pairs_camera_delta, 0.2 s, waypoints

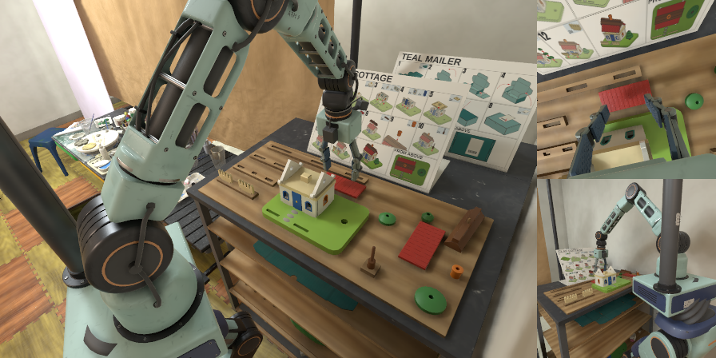R 205 -30 847, 20 71 68, 75 34 -57, 77. Base. Camera 598, -11 -79 -61

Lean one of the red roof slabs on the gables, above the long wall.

position x=+10 y=+27 z=+31 rotation rx=+2.0 ry=+1.2 rz=-1.9 grip=+40
